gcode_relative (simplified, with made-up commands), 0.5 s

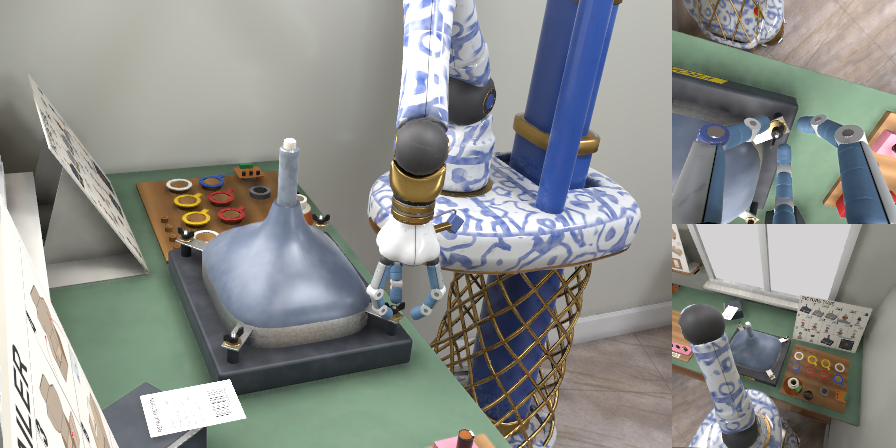R 321 317 89, 0 0 -100, 27 96 0, 34, tips 0 -27 146, 21 13 146, -21 12 146. Base. Camera 820 1151 711, -37 -81 -46, -92 38 8

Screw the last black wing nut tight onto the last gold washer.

G91 G1 X1.6 Y37.0 Z-0.4 A0.1 B0.5 C9.7 S39.5
M100 (thumb) 0.0 7.2 0.5
M100 (index) -5.8 -2.6 1.0
M100 (middle) 3.4 -2.3 1.1
